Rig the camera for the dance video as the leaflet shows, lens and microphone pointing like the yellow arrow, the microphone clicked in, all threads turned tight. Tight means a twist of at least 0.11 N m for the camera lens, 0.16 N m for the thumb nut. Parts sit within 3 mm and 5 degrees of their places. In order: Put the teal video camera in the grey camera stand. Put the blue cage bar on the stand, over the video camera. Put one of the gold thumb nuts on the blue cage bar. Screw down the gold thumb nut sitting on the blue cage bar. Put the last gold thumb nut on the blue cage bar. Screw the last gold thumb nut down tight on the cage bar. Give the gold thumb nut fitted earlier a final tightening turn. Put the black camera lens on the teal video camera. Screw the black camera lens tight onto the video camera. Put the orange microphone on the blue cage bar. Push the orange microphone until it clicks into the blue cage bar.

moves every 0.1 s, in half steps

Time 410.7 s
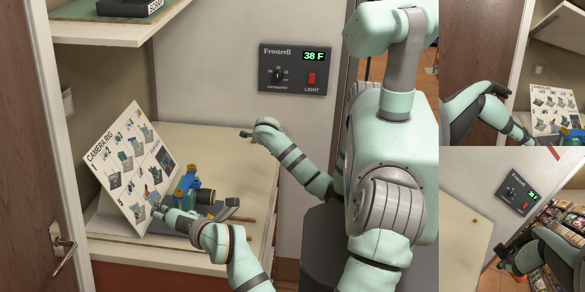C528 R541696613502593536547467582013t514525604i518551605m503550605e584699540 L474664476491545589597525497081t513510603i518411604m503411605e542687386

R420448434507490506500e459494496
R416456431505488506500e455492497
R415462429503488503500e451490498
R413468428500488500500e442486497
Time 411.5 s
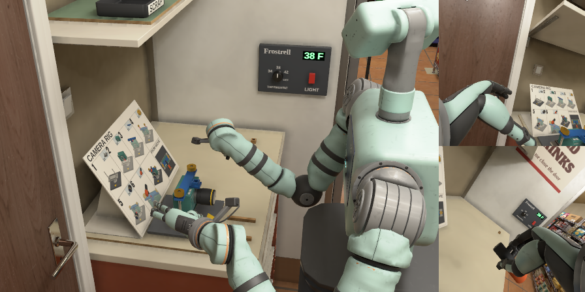C528 R501683582500594535531467589013t514525604i518551605m503550605e558692538 L474664476491545589597525497081t513510603i518411604m503411605e542687386

R409486429486486483500t502531486m501489495e421454478
R412490432484484485500e429452472
R420496439486486485500
R439510452490488491500
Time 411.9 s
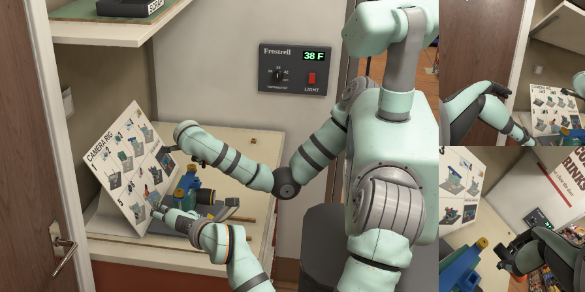C528 R482682567509596526518472594013t513525604i518551605m503551606e542681532 L474664476491545589597525497081t513510603i518411604m503411605e542687386

R460524467493490496500
R482528484e495498509
R497526497e503506518
R503516503
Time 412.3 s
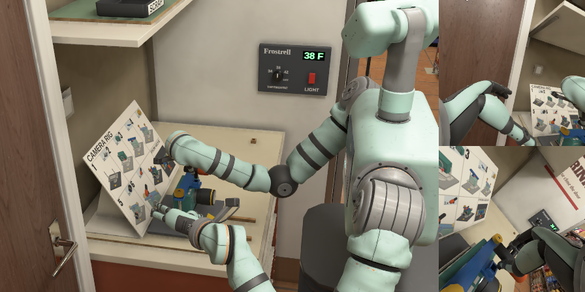C528 R478688564510596525514474596013t513525604i518551605m503551606e540680532 L474664476491544589597525497081t513510603i518411604m503411605e542687386

hold
hold
hold
R502500501498498499500
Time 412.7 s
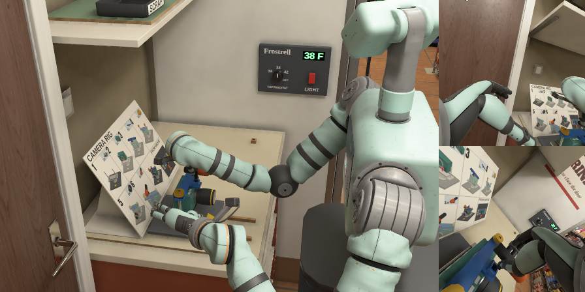C528 R478689564509597524514475596013t513525604i518551605m503551606e540680533 L474664476491544589597525497081t513510603i518411604m503411605e542687386

R502504501499496502500
R502508501499496504500
R502510501499496504500
R502508501499498502500
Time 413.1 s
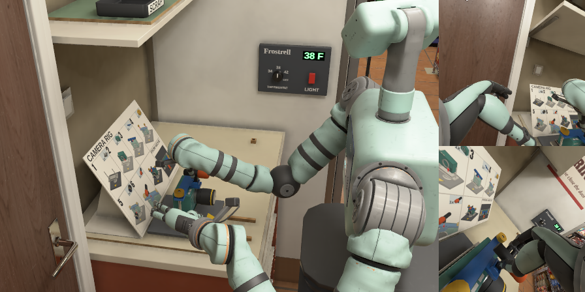C528 R478691564507597524512475596013t513525604i518551605m503551606e542682534 L474664476491545589597525497081t513510603i518411604m503411605e542687386

R501508502e500500513
R502508501e500500513
R502508501e502502509
hold
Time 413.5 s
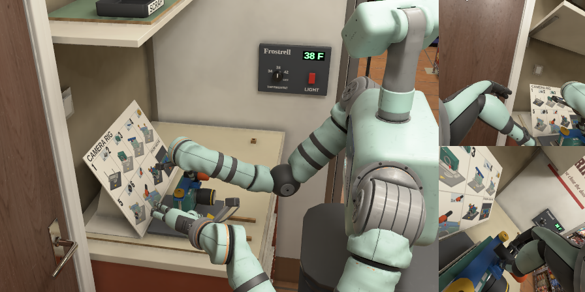C528 R478693564507597524512475596013t513525604i518551605m503551606e542682536 L474664476491545589597525497081t513510603i518411604m503411605e542687386

hold
hold
hold
R502498501
hold
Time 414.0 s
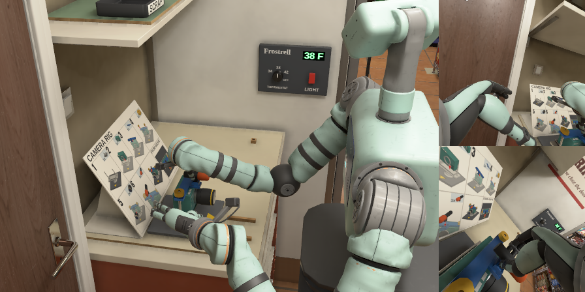C528 R478693564507597524512475596013t513525604i518551605m503551606e542682536 L474664476491544589597525497081t513510603i518411604m503411605e542687386

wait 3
R502498501
hold
hold
Rt501523492i499487495m501492497
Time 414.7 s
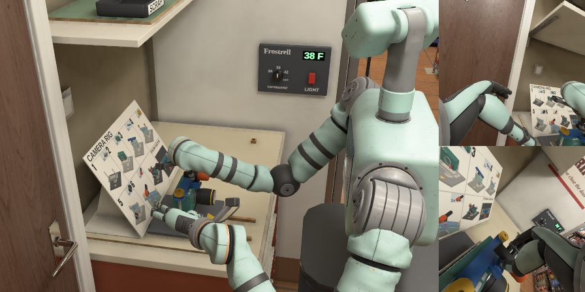C528 R478693564507597524512475596013t513525604i518551605m503551606e542682536 L474664476491545589597525497081t513510603i518411604m503411605e542687386

R504500501t500507498i500496499m500498499
Rt500499500i500501500m500501500
Rt500499500i500501500m500501500
Rt500498500i500502500m500502500
Rt500498500i500502500m500502500
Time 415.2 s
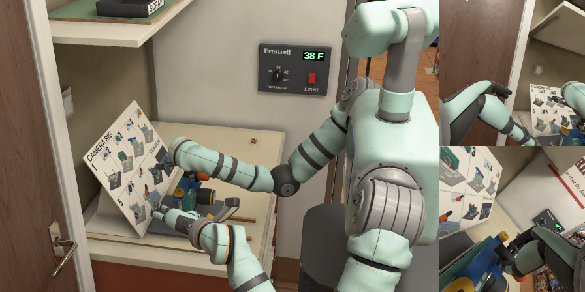C528 R478693564507597524512475596018t513522605i517554605m504553606e542682536 L474664476491544589597525497081t513510603i518411604m503411605e542687386

Rt500495500i500506500m500508499
R502494501t500490500i500512500m500512499
R502480494t500489500i500513500m500513499
R501466490t500492500i500509500m500509500
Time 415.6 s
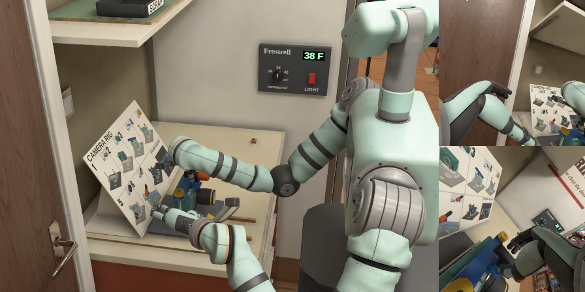C528 R478692563507597524512476596036t513515605i518564605m503563605e542682535 L474664476491545589597525497081t513510603i518411604m503411605e542687386

R499458489
R500456492t500499500i500501500
R502462494
R501470496
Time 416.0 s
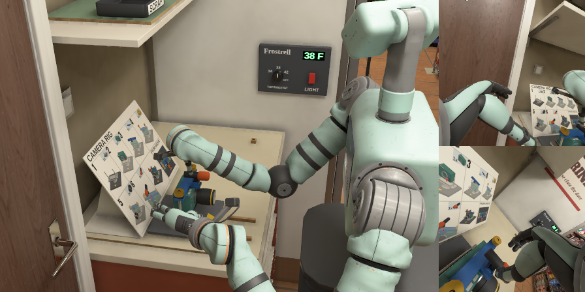C528 R478683561507597524512476596044t513511604i518568605m503568605e539679530 L474664476491544589597525497081t513510603i518411604m503411605e542687386

R502482499
hold
hold
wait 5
Rt504502500i500503500
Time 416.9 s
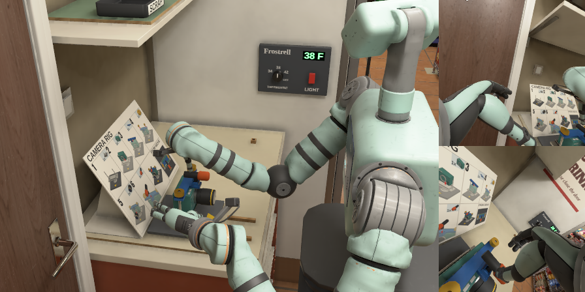C528 R478681561507597524512475596044t513511604i518568605m503568605e538678529 L474664476491544589597525497081t513510603i518411604m503411605e542687386

Rt525515499i501514499m500510502
Rt542534488i503537490m500532499
Rt542552474i504544481m500549489
Rt519560462i504537479m500548481
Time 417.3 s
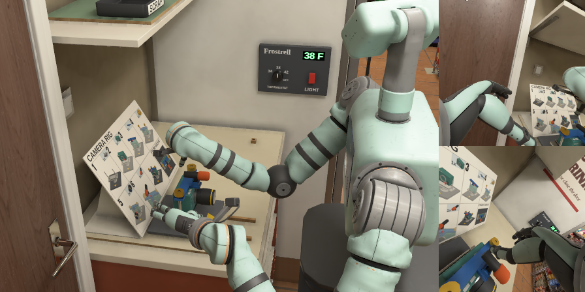C528 R478681561507597524512475596047t552537597i520599598m503596606e539678529 L474664476491544589597525497081t513510603i518411604m503411605e542687386

Rt492551465m500532481
Rt485530479i501509491
Rt493510493i499500500m500504496
Rt497496503i495482515m500482512
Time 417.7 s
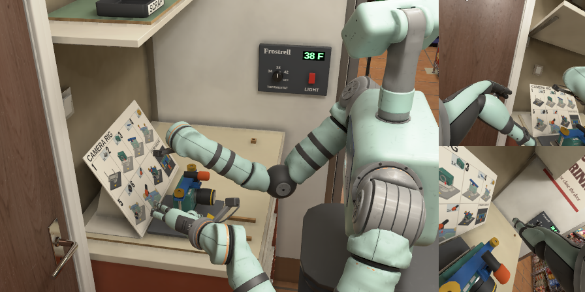C528 R478681561507597524512475596025t549585564i522619583m503627587e539678529 L474664476491544589597525497081t513510603i518411604m503411605e542687386

Rt495483510i492453525m500441516
Rt485472510i494431520m501416490
Rt474464502i497439508m502429466
Rt473465497i500463499m502463462
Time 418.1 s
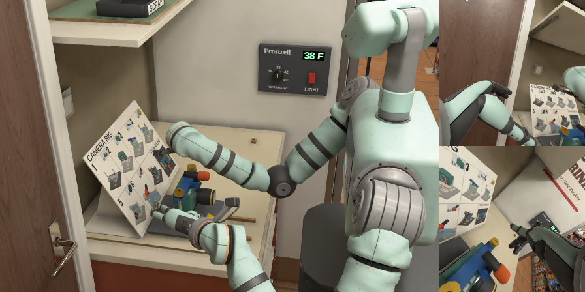C528 R478681561507597524512475596000t544576573i514560608m504546587e539678529 L474664476491544589597525497081t513510603i518411604m503411605e542687386

Rt476463496i500485498
Rt479464494i500492498
Rt479463492i499493498m500499495
R503492503499490502500t481464493i499492498
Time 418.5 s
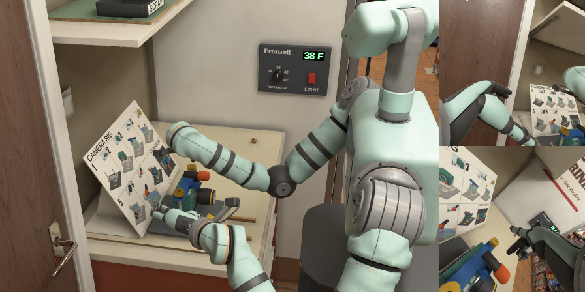C528 R478681561507597524512475596000t541574576i512553607m505537565e539678529 L474664476491544589597525497081t513510603i518411604m503411605e542687386

R503484503499474502500t482464492i498495498m500500497
R507478504499460502500t482463491
R509474505497450503500t482463491
R509474505496446505500t482463491e530520555
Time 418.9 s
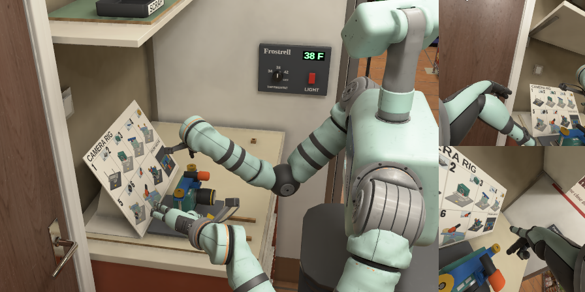C528 R478677561498597524485476596000t541574576i512553607m505537562e543683538 L474664476491544589597525497081t513510603i518411604m503411605e542687386

R507476504496444505500t484464491i497495499e530516561
R507480504499444504500t485464491i496496498e530510574
R507484504499444504500t484462490i497495498e532506581
R507486506496444505500t486463491i497493498e537498586
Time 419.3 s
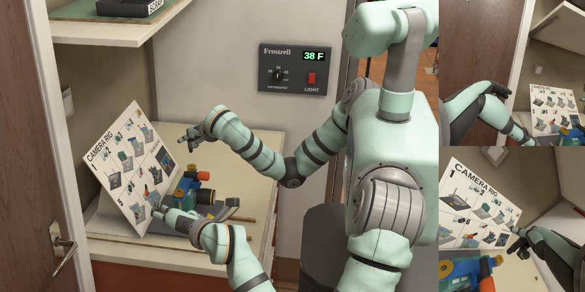C528 R479673562485597519446476581000t541574576i512554607m505537562e550685554 L474664476491544589597525497081t513510603i518411604m503411605e542687386

R508490507494446505500t486463490i497493499e541490592
R508492507497446503500t485462490i497493499
R508496509497444503500t486463491
R508500509496444505500t486463491i497493498
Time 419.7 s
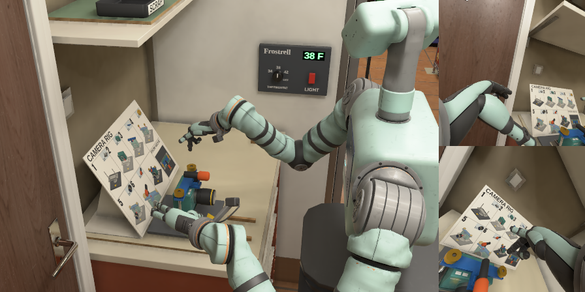C528 R480672563477597509418475552000t541574576i512555608m505537562e560682574 L474664476491545589597525497081t513510603i518411604m503411605e542687386

R506502508494446505500t486463491i497493498
R504506507494446505500t485461490
R504508507496444505500t485462490i497494499
R504512507496444505500t486463491
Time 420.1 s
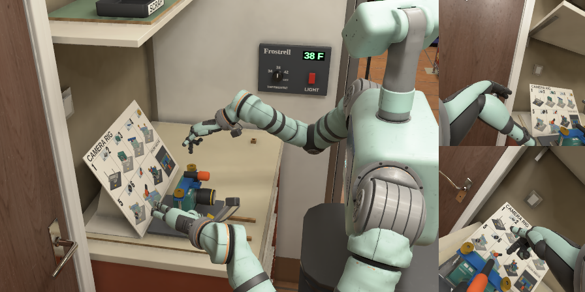C528 R481674563473596496405473513000t541574576i512554607m505537562e573676588 L474664476491545589597525497081t513510603i518411604m503411605e542687386

R504516507496444505500t486463491
R504520507494446505500t485461489e528488519
R502524507494446505500t486463490i497493498e516492511
R502528507496446505500t486463491e504492507
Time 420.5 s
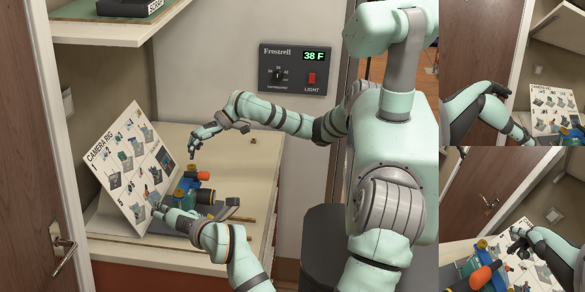C528 R481679564474595482408470473000t541574576i512554608m505537562e579673593 L474664476491545589597525497081t513510603i518411604m503411605e542687386

R503528505499450504500t485461490e493494502
R501522502499458504500t486463491i497493499
R502516501499470504500t486462490
R502510499499482502500t485461490
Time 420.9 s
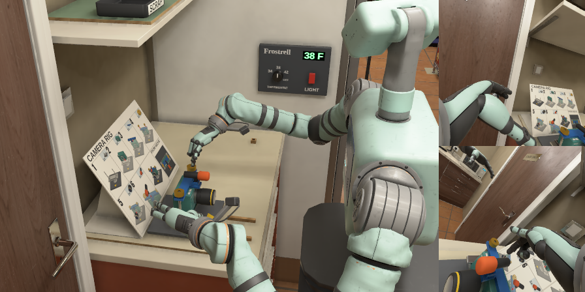C528 R481685565478594473422467447000t541574576i512554608m505537562e577672593 L474664476491545589597525497081t513510603i518411604m503411605e542687386

Rt485461490i497493498
Rt485461490
Rt486463491
Rt486462490
Rt485461490
Rt486462491
Rt486462491
Rt485461490
Rt486462490
Rt486462490
Rt485461490
R503498497t485461490
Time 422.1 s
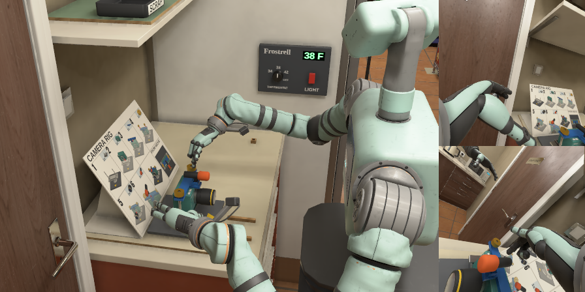C528 R481685565479594473424467444000t541574576i512553607m505537562e576672593 L474664476491545589597525497081t513510603i518411604m503411605e542687386

R503502497t486462490
R502508499t486462491
R502510499t486462490
R501508498t486462491
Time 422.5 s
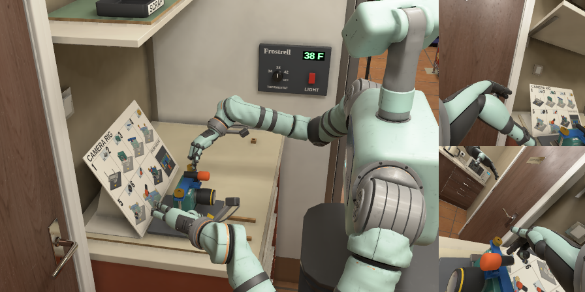C528 R482687565479594473424467444000t541574576i512553607m505537562e577673592 L474664476491545589597525497081t513510603i518411604m503411605e542687386

R501506498t486462490
R502504499t486462491
R502506499t485461490
R502506499t486462490
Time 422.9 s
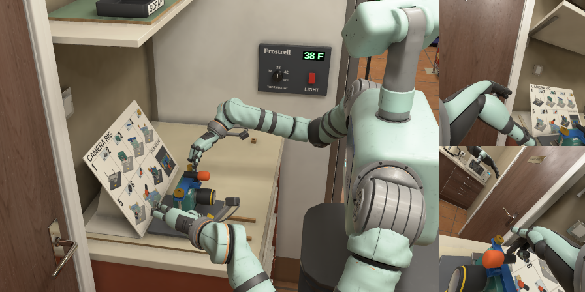C528 R481689565479594473424467444000t541574576i512553607m505537562e577674591 L474664476491545589597525497081t513510603i518411604m503411605e542687386

R502506499t486462491
R502506499t485461490i497494499
R501508498t485461490i497492498
R501510498t486462490i498490498
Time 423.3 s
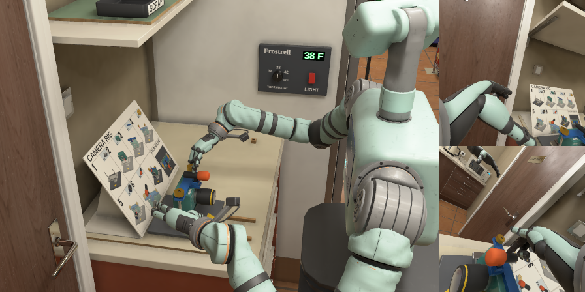C528 R482690564479594472424466444000t541574576i512555608m505537562e577674591 L474664476491545589597525497081t513510603i518411604m503411605e542687386

Rt486462491i498488497
Rt485461490i498487497
Rt486462491i498486496
Rt486462490i498484496
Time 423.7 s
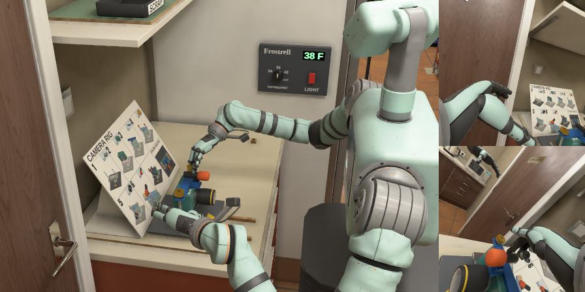C528 R482690564478594472424466444000t541574576i512554608m505537562e577675591 L474664476491545589597525497081t513510603i518411604m503411605e542687386

Rt485461490i498484495
R502512501t486462491i499482495
R502516501t486462491
R501520502502500499500t486463491i501481494
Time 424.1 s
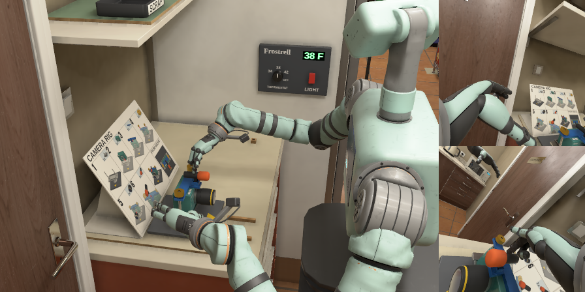C528 R481691564478593472424465445000t541574576i512553607m505537562e577675590 L474664476491544589597525497081t513510603i518411604m503411605e542687386

R501522502t484461490
Rt485461490i500474491
Rt486463491
Rt486463491
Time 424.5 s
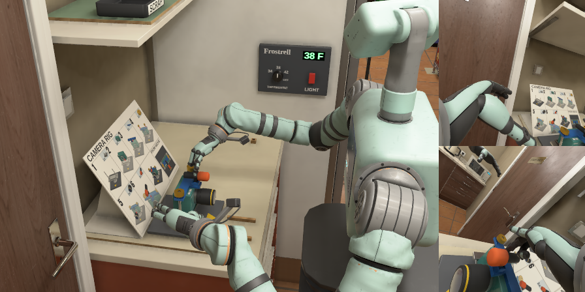C528 R481692564478594473424466444000t544573575i522550608m505537562e578676590 L474664475491544589597525497081t513510603i518411604m503411605e542687386

Rt482462490
R511504505t482464491i485481492
R515486507t482464491i487483492
R513466506t481463490i487481491
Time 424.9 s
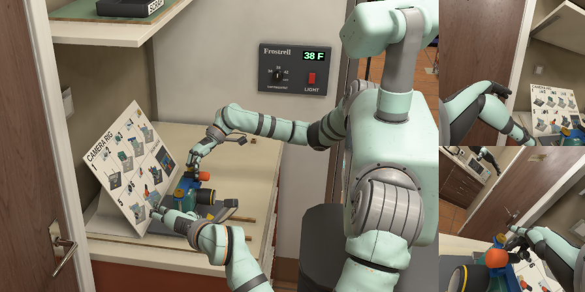C528 R480692563478594473424466445000t545573575i525545606m505537562e577675590 L474665475491544589597525497081t513510603i518411604m503411605e542687386

R510444507t482464491i488482492
R510432507500498500500t482465491
R504438501t482465491i494501500e484474518
R499448498t481464490i492505501e484480512
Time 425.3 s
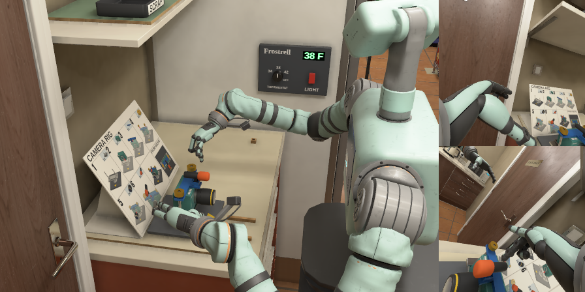C528 R482680565479594473424466444000t544573575i518533602m505537562e576669595 L475664477491545589597525497081t513510603i518411604m503411605e542687386

R497462497t482464490i492507502
R499472496t485465491
R502484499t484463490i496500499
Rt484463490i496498499
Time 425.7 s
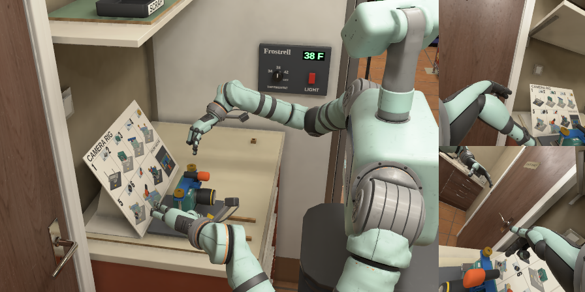C528 R481674564479594473424467444000t542574576i513547606m505537562e574667597 L474664476491545589597525497081t513510603i518411604m503411605e542687386

Rt485464490
Rt486465491
Rt488466492i497493498
Rt487465499i497499499m500500503
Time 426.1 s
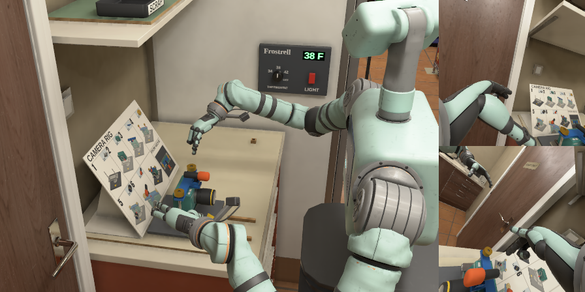C528 R481674565479594473424467444000t542574576i513550607m505537562e574667597 L474664476491545589597525497081t513510603i518411604m503411605e542687386

Rt487460514i496514501m499504519
Rt485448523i496529499m498524537
Rt481424528i496534496m498544538
Rt477412528i498525495m499545525
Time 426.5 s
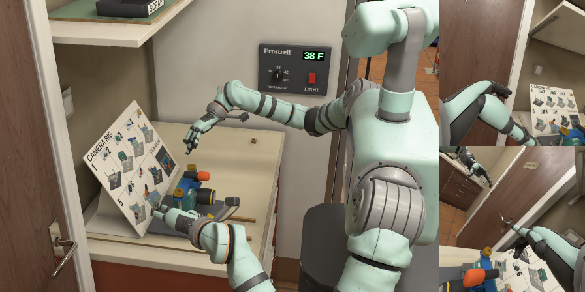C528 R481674565479594473424467444000t542577572i510576607m503554597e574667597 L474664476491545589597525497081t513510603i518411604m503411605e542687386

Rt478411529m500530509
Rt482406527i500504499m501519501
Rt484409528
Rt485407528i501501500
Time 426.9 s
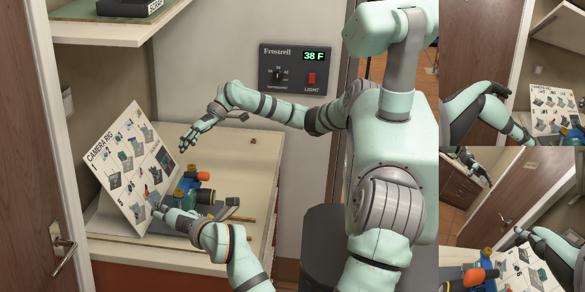C528 R481674565479594473424467444000t535579573i508591602m501587606e574667597 L474664476491545589597525497081t513510603i518411604m503411605e542687386

Rt486407527i501500500m501503499
Rt487407528
Rt486405527i502499501m501501500
R502496494499500502500t486405527m501501500
R506492479497502510500t488407528
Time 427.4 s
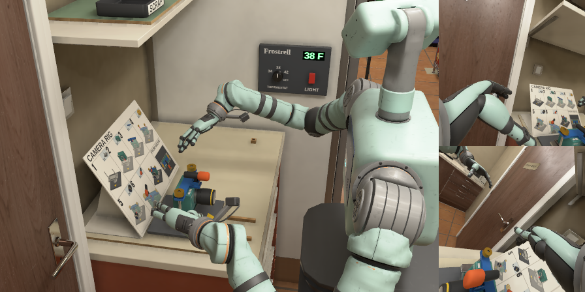C528 R481674564477593472425465444000t533579573i508594601m500589605e574667596 L474664476491545589597525497081t513510603i518411604m503411605e542687386

R513488462493506517500t488407529i502499501
R520486439489508524500t485405528i503499501m501500500
R527488418485510529500t485404528i503499501
R529490404484510531500t486405528i503499501e539580426
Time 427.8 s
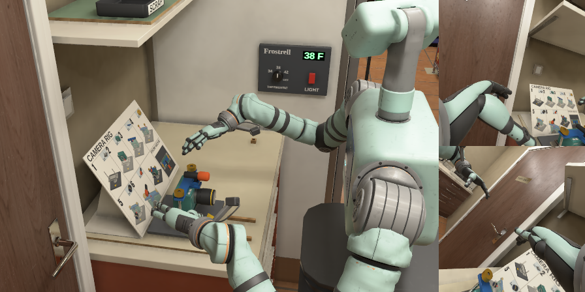C528 R485671549458584467429447453001t532579573i508595601m500590605e582677590 L474664476491545589597525497081t513510603i518411604m503411605e542687386

R529492398484510533500t485403527e537584405
R527494402484510531500t486403527i504499501e539574397
R526496412487508529500t488406528e542560396
R522498427488508526500t488406528i504499501
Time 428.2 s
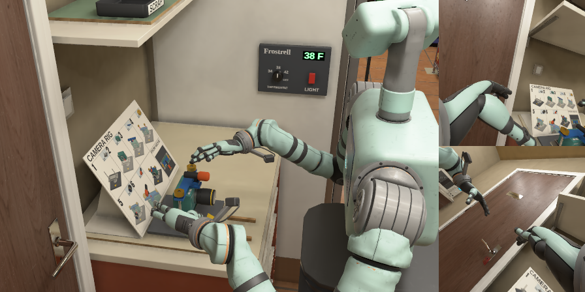C528 R490670528438568462441427465001t532579573i508595600m500590605e590693568 L474664476491545589597525497081t513510603i518411604m503411605e542687386

R517498443489506522500t484404527
R514500460490504518500t484404527i505499501
R509500478494504513500t485404527
R505498491t488407527
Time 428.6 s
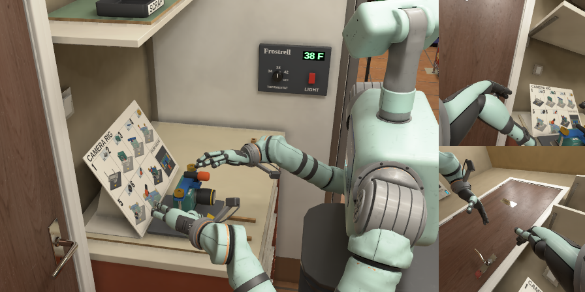C528 R492670521428558461449419472001t532579573i508595600m500590605e597698554 L474664476491545589597525497081t513510603i518411604m503411605e542687386

Rt484406527
Rt485405528
Rt484404526i505500501
R502498499t484404527
R502498499t484403527i506500501
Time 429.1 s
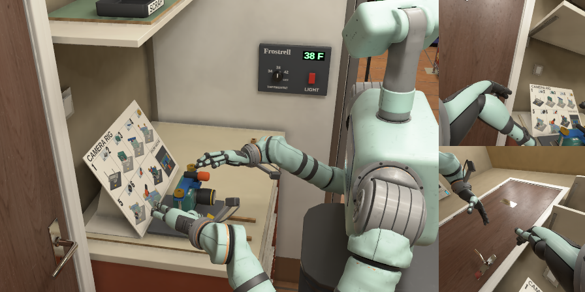C528 R492670521429558461449419472002t531579574i508596600m500591605e597698554 L474664476491545589597525497081t513510603i518411604m503411605e542687386

Rt487403527
Rt484403527
Rt488406528
Rt489406527
Rt485406527
Rt486404526
Rt485403526i506497502
Rt489405527m502499501
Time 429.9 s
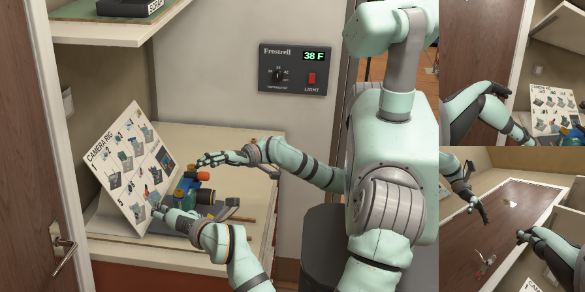C528 R492670521429558461449419472003t526579574i511599599m500590605e597698554 L474664476491545589597525497081t513510603i518411604m503411605e542687386

Rt488404526
Rt488402525m502500500
Rt491405527i503498502m502500500
Rt490404526
Rt490404526
Rt491406527i502495503
Rt489404526i502495503
Rt490404526
Rt489406527
Rt490406527
Rt489405527
Rt489407527
Rt489407527
Rt489406527
Rt490409528
Rt492409528i501494502
Rt491409528i501494502
Rt490410528i501493501
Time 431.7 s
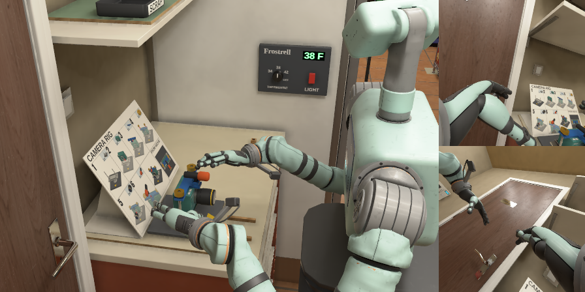C528 R492670521429558461449419472004t526579574i515601598m503590605e597698554 L474664476491545589597525497081t513510603i518411604m503411605e542687386

Rt491410528
Rt489410528
Rt490409528i501497499
Rt490410528i501499499
Rt494412529i501500500
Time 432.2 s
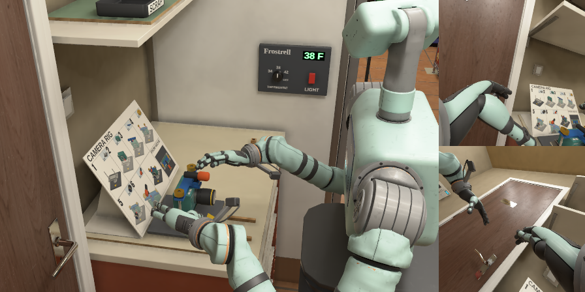C528 R492670521429558461449419472000t526579574i516594598m503590605e597698554 L474664476491545589597525497081t513510603i518411604m503411605e542687386

Rt489409528i501499501
Rt492411529i501498502
Rt490409528i501497503
Rt490410528
Rt490410528
Rt489408528
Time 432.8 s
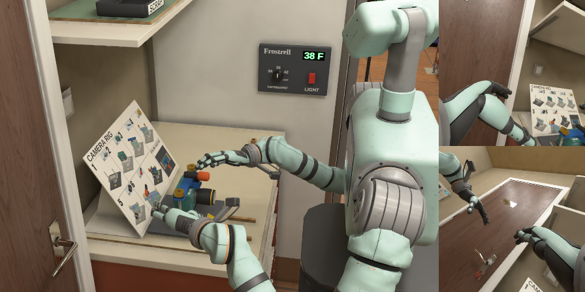C528 R492670521429558461449419472000t525579574i517595600m503590605e597698554 L474664476491545589597525497081t513510603i518411604m503411605e542687386

Rt489409528
Rt489409528
Rt489408528
Rt490411529
Rt493411529
Rt491410528i500497501
Rt491410528
Rt491411529
Rt489410528
Rt490409528
Rt490410528
Rt490410528
Rt489409528
Rt489409528
Rt489409528
Rt490409528
Rt493411529
Rt490410528
Rt490409528
Rt490409528
Rt490410528
Rt489409528
Rt489409528
Rt493412529
Rt491410528
Rt492411529
Rt489410528
Rt490409528
Rt490410528
Rt490410528
Rt489409528
Rt489409528
Rt489409528
Rt490408528
Rt493411529
Rt492411529
Rt493411529
Rt492411529
Rt489409528
Rt489409528
Rt489409528
Rt489409528
Rt489408528
Rt489409528
Rt494412529
Rt494412529
Rt489409528
Rt491411529
Rt491411529
Rt492410529
Rt492411529
Rt489409528i500498502
Rt489409528
Rt489409528
Rt489409528
R506496502t489408528i500496501
R513492504t489409528
R520490504t494412529
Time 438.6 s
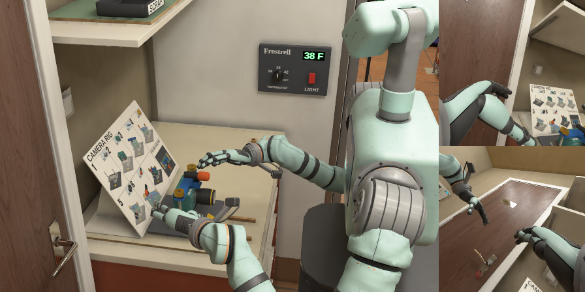C528 R494669521429558461449419472000t524579574i517595600m503590605e598698554 L474664476491545589597525497081t513510603i518411604m503411605e542687386

R524490505t494412529i500495501
R523490507t489409528i500495502
R521490506t491411529e518498501
R522492504t491411529e517498499
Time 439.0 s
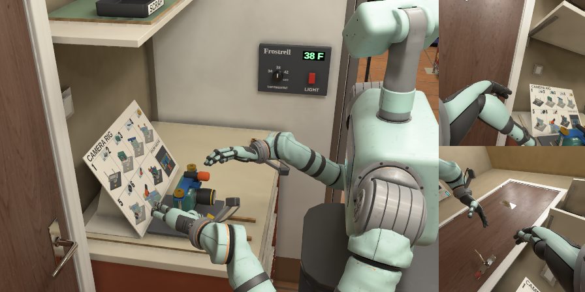C528 R498668522429558461449419472000t525579574i517593601m503590605e602697555 L474664476491545589597525497081t513510603i518411604m503411605e542687386

R522490504t492411529e518498503
R519490506t492411529e517496505
R519490506t489410528i500497501e517496505
R515494505t489409528
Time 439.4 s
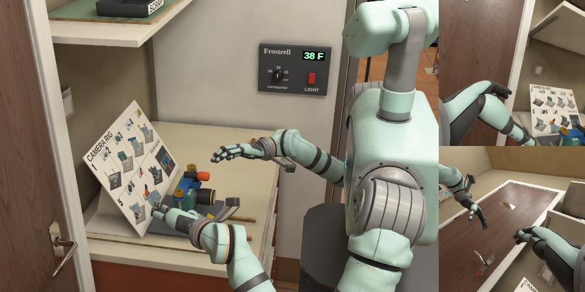C528 R502667524429558461449419472000t525579574i517593601m503590605e606696556 L474664476491545589597525497081t513510603i518411604m503411605e542687386

Rt489409528
Rt490410528
Rt490409528
Rt489410528
Rt493412529
Rt494413529i500497501
Rt489410528
Rt491412529
Rt491412529
Rt493411529
Rt492411529
Rt489410528
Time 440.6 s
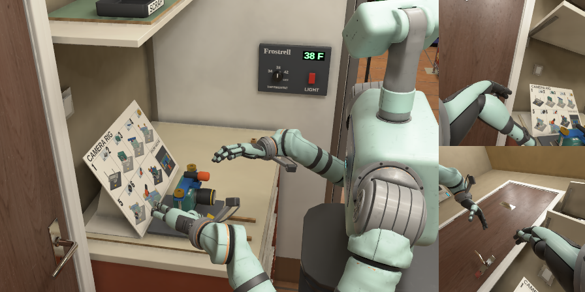C528 R503667524429558461449419472000t525579574i517592601m503590605e607696556 L474664476491545589597525497081t513510603i518411604m503411605e542687386

Rt489409528
Rt489409528
Rt490410528
Rt490409528
Rt490410528
Rt493412529
Rt494413529
Rt489410528i500497500
Rt491412529
Rt491412529
Rt492411529
Rt492411529i500499501
Rt489410528
Rt489409528
Rt489409528i500498501
Rt489410528
Rt489409528i501498502
Rt490409528
Rt494412529
Rt490409528
Rt493412529i500496501
Rt493412529
Rt489410528
Rt491412529
Rt491412529
Rt492411529
Rt492411529
Rt489410528
Rt489409528
Rt489409528
